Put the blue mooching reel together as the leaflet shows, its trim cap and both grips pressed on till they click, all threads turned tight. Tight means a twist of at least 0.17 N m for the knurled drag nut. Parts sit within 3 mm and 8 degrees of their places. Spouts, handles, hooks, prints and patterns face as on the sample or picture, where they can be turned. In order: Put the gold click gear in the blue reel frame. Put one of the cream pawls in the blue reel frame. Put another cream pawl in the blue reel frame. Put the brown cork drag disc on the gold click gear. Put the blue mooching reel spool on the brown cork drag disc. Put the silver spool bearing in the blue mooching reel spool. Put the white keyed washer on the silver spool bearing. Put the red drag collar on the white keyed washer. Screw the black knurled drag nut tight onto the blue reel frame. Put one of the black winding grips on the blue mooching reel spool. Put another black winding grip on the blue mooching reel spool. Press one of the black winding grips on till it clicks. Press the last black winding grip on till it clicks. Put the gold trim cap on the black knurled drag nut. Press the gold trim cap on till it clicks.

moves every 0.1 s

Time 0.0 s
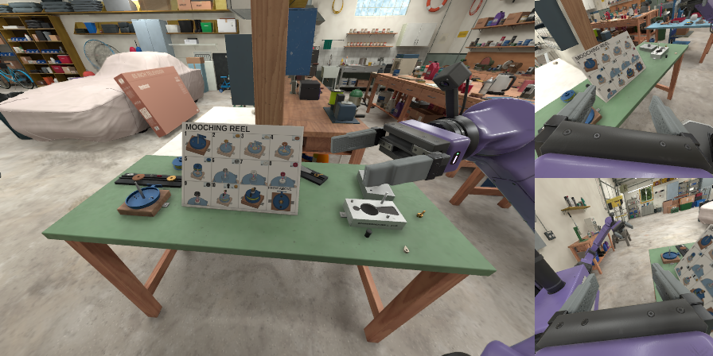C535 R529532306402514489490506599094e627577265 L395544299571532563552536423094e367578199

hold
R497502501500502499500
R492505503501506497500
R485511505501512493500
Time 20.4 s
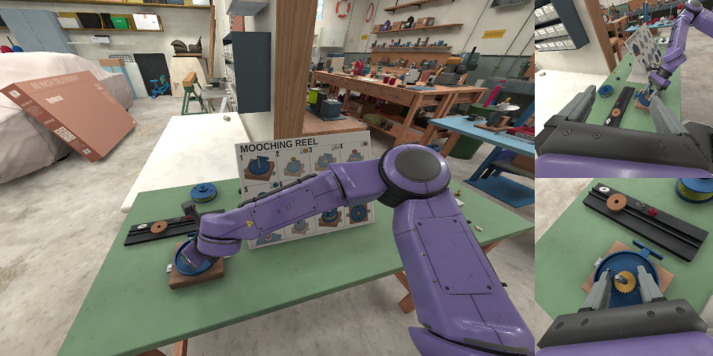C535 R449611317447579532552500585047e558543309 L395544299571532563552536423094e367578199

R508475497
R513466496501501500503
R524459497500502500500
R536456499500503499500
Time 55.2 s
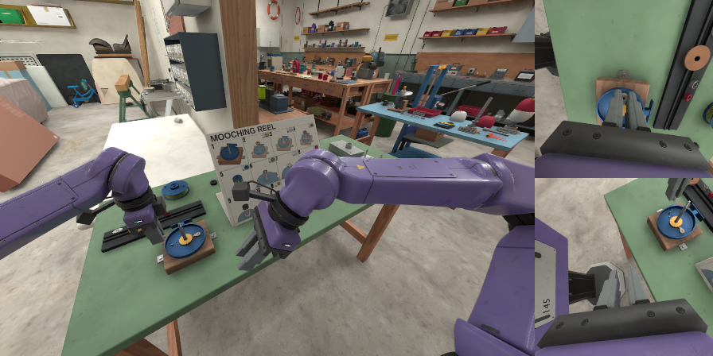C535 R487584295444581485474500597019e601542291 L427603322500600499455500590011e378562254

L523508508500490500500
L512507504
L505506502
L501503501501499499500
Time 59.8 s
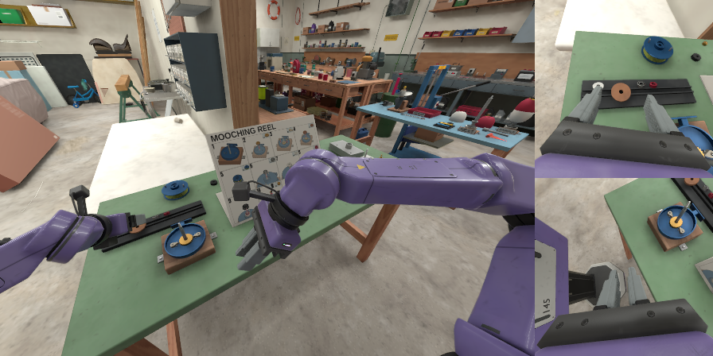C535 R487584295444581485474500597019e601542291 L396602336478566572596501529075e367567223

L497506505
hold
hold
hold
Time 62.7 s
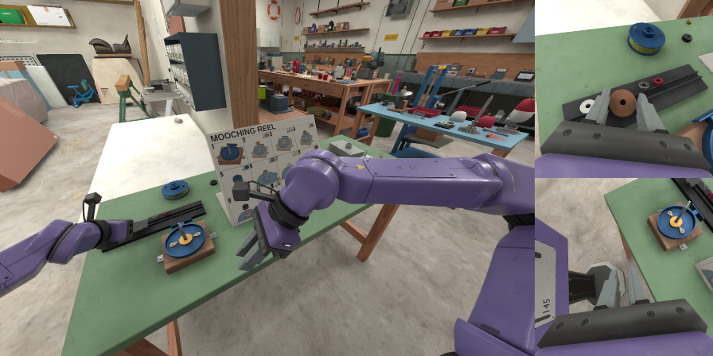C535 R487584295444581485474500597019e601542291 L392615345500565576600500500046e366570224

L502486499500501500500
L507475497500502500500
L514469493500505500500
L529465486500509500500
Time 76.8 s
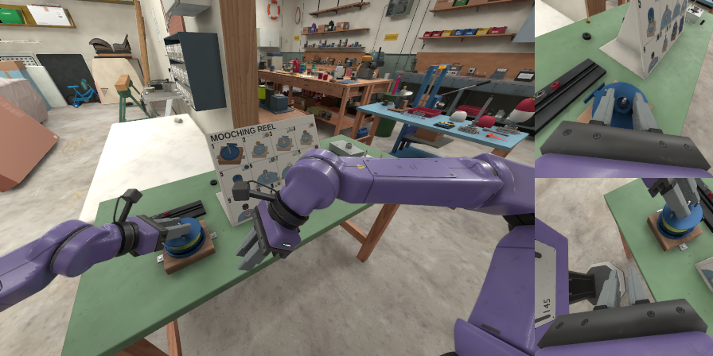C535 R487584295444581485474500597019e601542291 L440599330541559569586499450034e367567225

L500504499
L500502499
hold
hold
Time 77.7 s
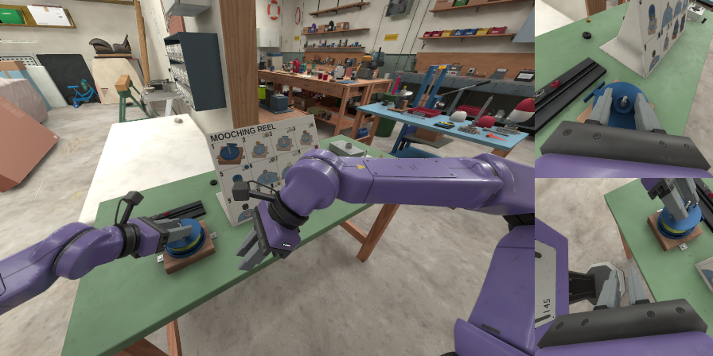C535 R487584295444581485474500597019e601542291 L440601330541559570586500450041e366568225

L499492497
L495484495
L489478494499499500500
L478478499499497500510
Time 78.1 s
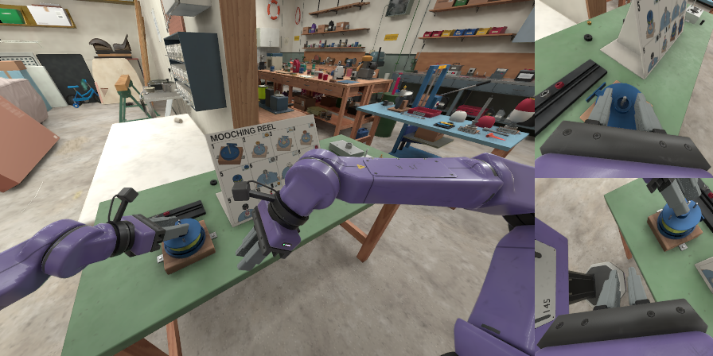C535 R487584295444581485474500597019e601542291 L439597329541559570586500450041e366567223

L464486507498494500500
L454496516498491501500
L448505522498489501500
L448510524498489501500
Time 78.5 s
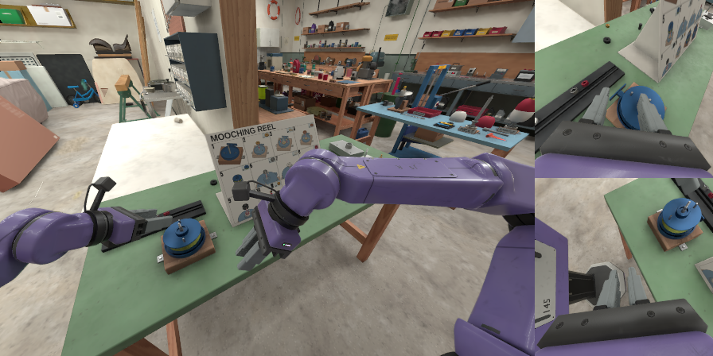C535 R487584295444581485474500597019e601542291 L424593333534561572591500458051e366568220

L449513525498489501500
L453514524498490501500
L459515523499491501500
L469515519499493501500
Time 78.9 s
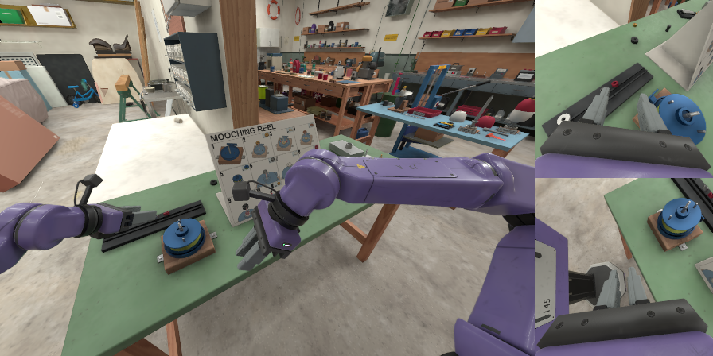C535 R487584295444581485474500597019e601542291 L408598341525563574595499469051e366568222

L481515515499495501500
L491512510
L498509506
hold
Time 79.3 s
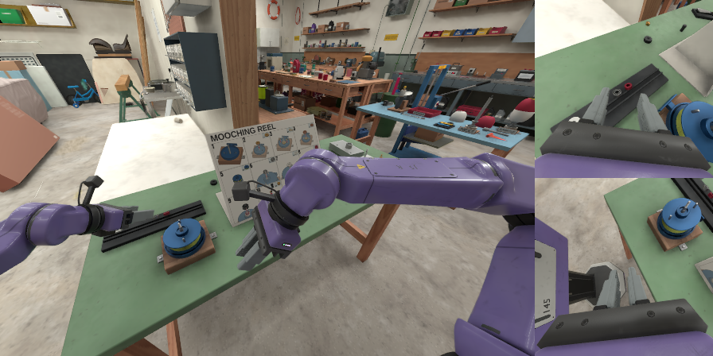C535 R487584295444581485474500597019e601542291 L403603346521564574596500473051e366568225

L500502501
hold
hold
hold
L500502502498497500481
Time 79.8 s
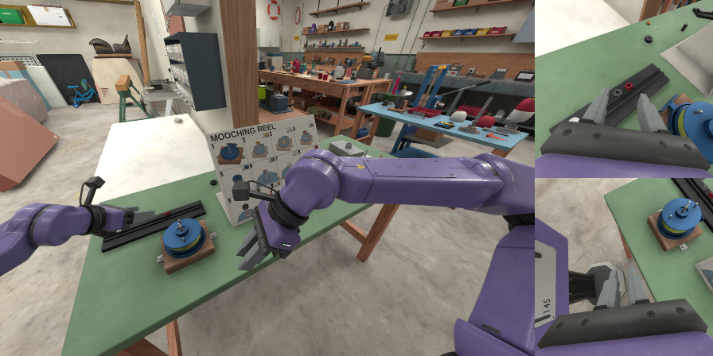C535 R487584295444581485474500597019e601542291 L402603346521564574596500473051e366568225

L499504505495494500500
L499508508491489499500
L498511512487485498500
L498515515482480497500
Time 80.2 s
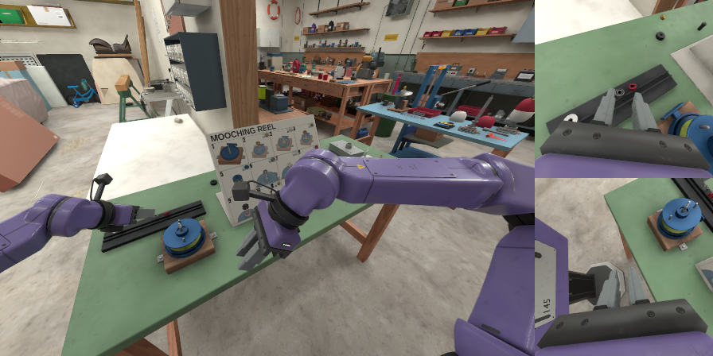C535 R487584295444581485474500597019e601542291 L402606348514570570599497484032e368565230

L497517517480477496500
L497516516481478495500
L498514514484481494500
L499511511488486495500
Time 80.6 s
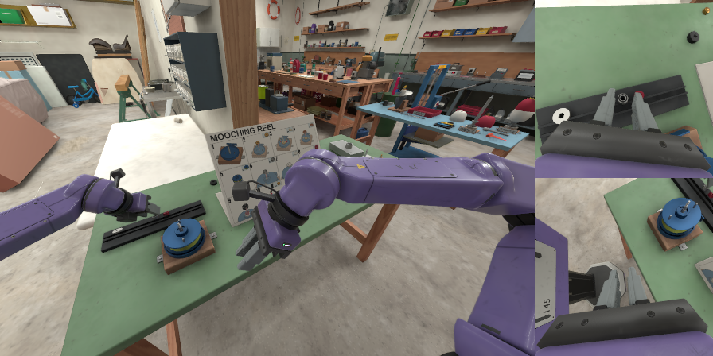C535 R487584295444581485474500597019e601542291 L401612355502585553598489514032e374560244

L499510508491489496500
L500508506495493498500
L500507504497496498500
L500505502
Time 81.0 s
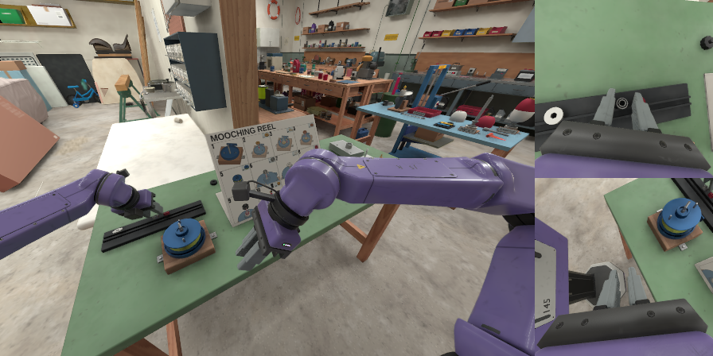C535 R487584295444581485474500597019e601542291 L401614357500588547597488522032e377559250

L500503501500500500481
L500501500500500500500
hold
hold
hold
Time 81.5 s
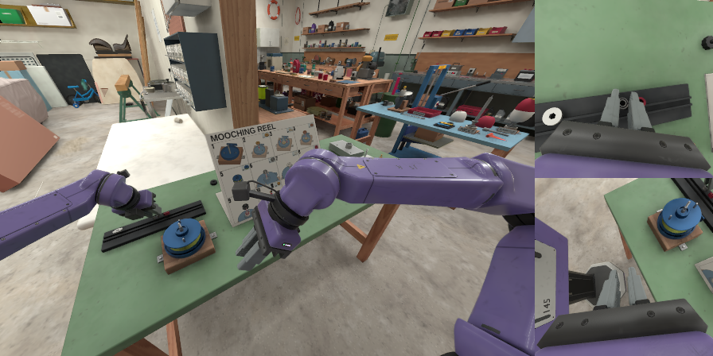C535 R487584295444581485474500597019e601542291 L401615357501589546596487523019e377559251

hold
L500494500500500500490
L501487499
L504477497501500501500
L510470492503499502500e498492492
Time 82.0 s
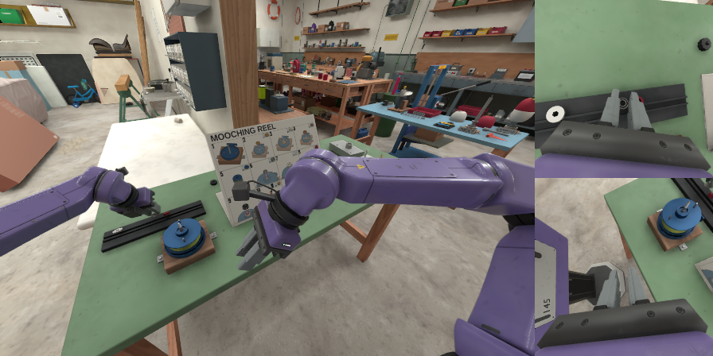C535 R487584295444581485474500597019e601542291 L401613357501589546596487523019e378558250

L520467484506498504500
L530468475508498505500
L537471469510497506500
L540474467510497507500
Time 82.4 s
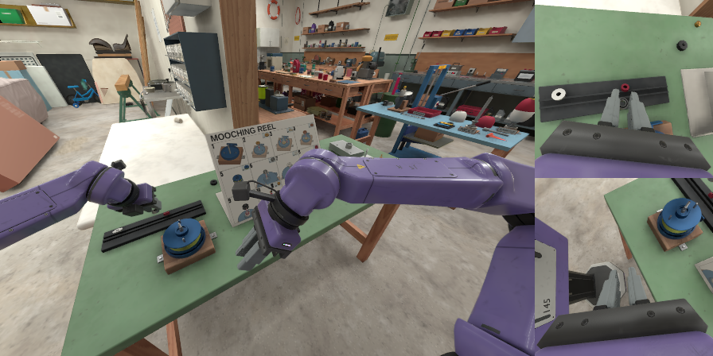C535 R487584295444581485474500597019e601542291 L410600349494584554597491524019e376554244

L542476466511497507500
L542477466511497507500
L542479465511497507500
L542480466510497507500
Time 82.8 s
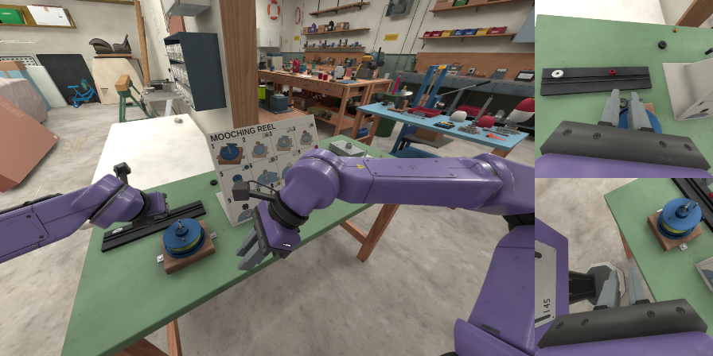C535 R487584295444581485474501597019e601542291 L425592337485575565596495527019e376549240

L539482468509497507500
L534485472508497506500
L526491478506498505500
L518497485505499503500
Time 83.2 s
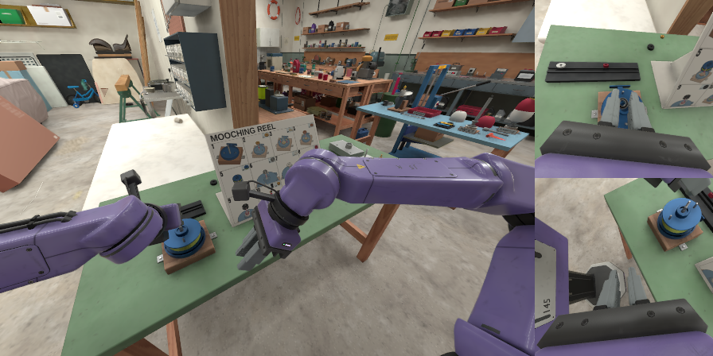C535 R487584295444581485474500597019e601542291 L437587327477566572595500530019e380541240

L510502492
L504504497
hold
hold
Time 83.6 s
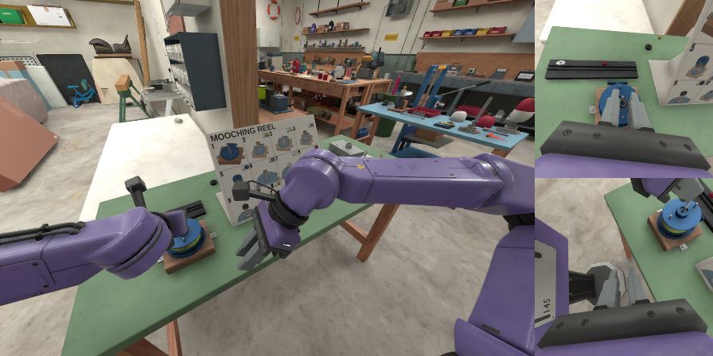C535 R487584295444581485474500597019e601542291 L440587325477564573595500530019e382540241

hold
hold
L498501505
L497503509
L496504512
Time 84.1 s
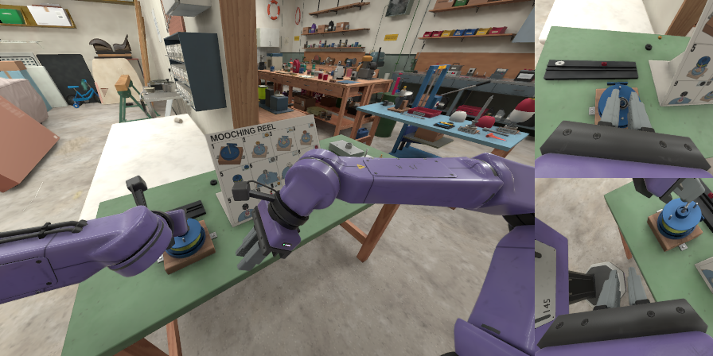C535 R487584295444581485474500597019e601542291 L439588326477564573595500530019e382540242

L496505512
L497505509
L498506505
L499506502
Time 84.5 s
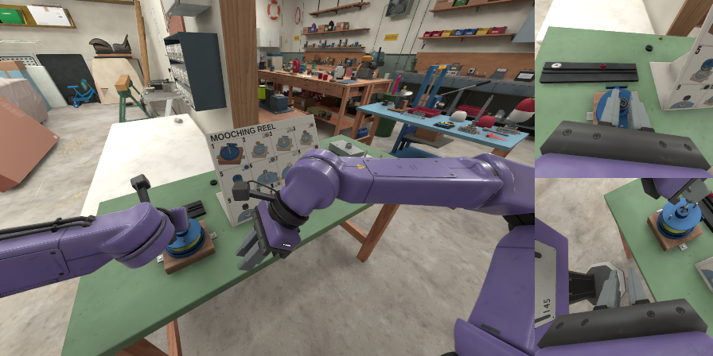C535 R487584295444581485474500597019e601542291 L438590330477564573595500530019e382541244

L499507501
L500509501
L500512500
L500515500
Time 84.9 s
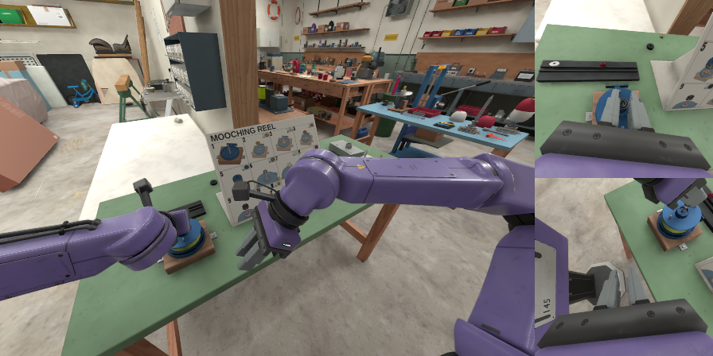C535 R487584295444581485474500597019e601542291 L438592330477564573595500530019e382542245

L500516500
L500513500
L500511500
L499508500
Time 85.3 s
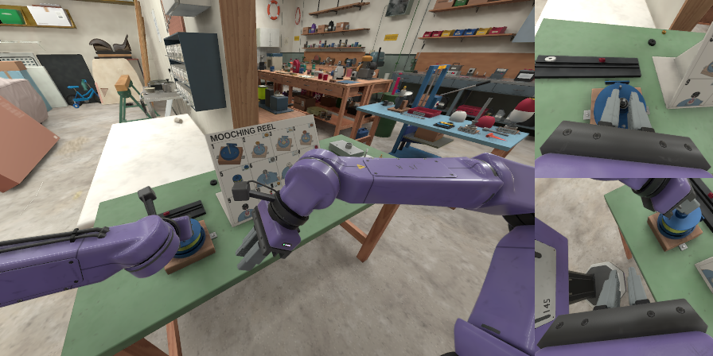C535 R487584295443581485474500597019e601542291 L438597330477564573595500530019e381544246

L499505500
hold
hold
hold
